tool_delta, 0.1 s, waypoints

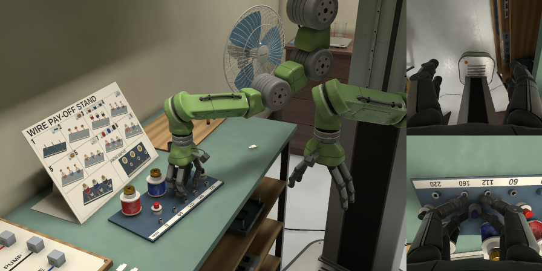R -73 704 1071, 0 100 0, -59 0 -81, 23, tips 18 -20 147, 18 20 146, -18 20 146, -18 -20 146. L 283 623 914, 0 100 0, -74 0 67, 126, tips 18 74 147, 18 -74 147, -18 -74 147, -18 74 147. Base. Camera 748, -1 45 89, 100 3 0

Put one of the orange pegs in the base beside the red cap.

R499499465500501500501t500500499i500500500m500500500r500500500 L500500500500500500500 B501500500
